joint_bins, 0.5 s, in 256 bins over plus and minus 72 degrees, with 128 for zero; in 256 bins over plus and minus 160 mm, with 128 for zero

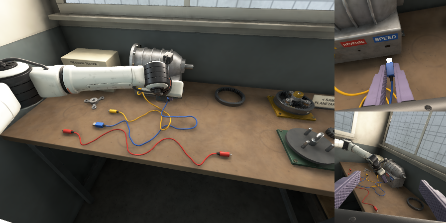R joints 0 50 62 117 -46 90 -34, 316 -335 1205, 50 86 -7, 86 -49 14, 128. L joints 86 37 -91 98 -135 73 76, 642 177 914, 67 8 -74, 12 -99 -1, 16. Torso joints 320. Base. Head 18 42. Camera 150 25 1296, 71 23 -67, 30 -95 0

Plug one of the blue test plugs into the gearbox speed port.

128 128 128 128 128 128 128 255 128 127 128 125 129 127 127 0 128 128 128 128 128 128
